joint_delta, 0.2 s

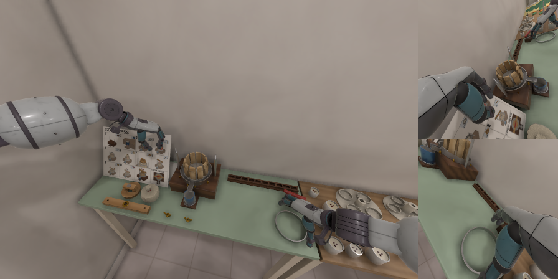R joints 85 79 -112 125 23 -34 61, 487 -329 55, 0 0 -100, 94 35 0, 119, tips 21 -28 143, 30 145 144, 6 145 145. L joints 102 69 -97 101 103 -47 -26, 682 338 263, 1 0 -100, -62 78 0, 20, tips 22 -38 153, 33 -78 154, 9 -78 155. Torso joints 535. Base. Head 6 38. Camera 156 9 745, 78 8 -62, 11 -99 0

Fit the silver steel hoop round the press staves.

R491493502493489502510500t500500500i500499500m500500500 L500500500500500500500501t500500500i500499500 B500500500
